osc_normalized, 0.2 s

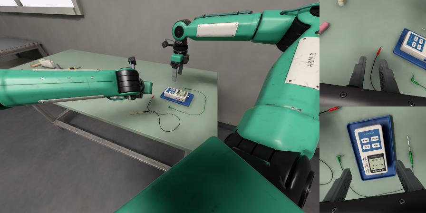R 524 -437 997, -1 0 -100, 47 -88 0, 77. L 536 -229 977, 58 -49 -65, -65 -76 -1, 24. Camera 123 -48 1291, 59 -40 -70, -56 -83 0

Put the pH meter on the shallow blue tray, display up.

done
